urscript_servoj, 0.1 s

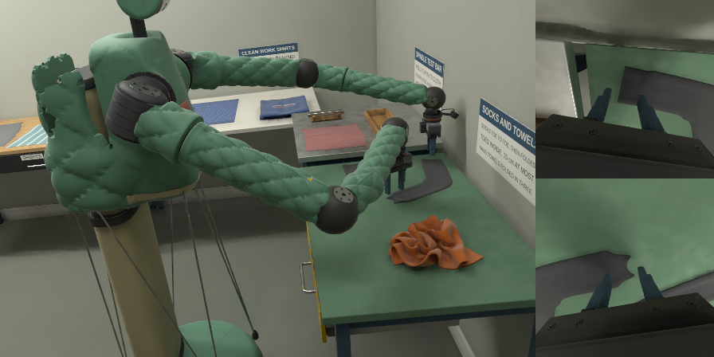R joints 60 18 -73 87 61 -95 129, 794 61 868, -1 0 -100, -91 -41 1, 45. L joints 76 32 -89 55 83 -77 14, 1009 346 871, 0 0 -100, -16 -99 0, 46. Torso joints 765. Base. Camera 446 -1346 1617, -5 90 -43, 99 0 -11
servoj([1.0470, 0.3061, -1.2697, 1.5125, 1.0589, -1.6556, 2.2517]) # right
rq_move(151) # right
servoj([1.3238, 0.5628, -1.5462, 0.9542, 1.4542, -1.3524, 0.2453]) # left
rq_move(148) # left
set_torso([0.765])
set_base([0.000, 0.000, 0.0000])

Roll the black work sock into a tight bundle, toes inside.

servoj([1.0377, 0.2956, -1.2765, 1.4948, 1.0402, -1.6385, 2.2476]) # right
servoj([1.3072, 0.5544, -1.5435, 0.9376, 1.4480, -1.3384, 0.2381]) # left
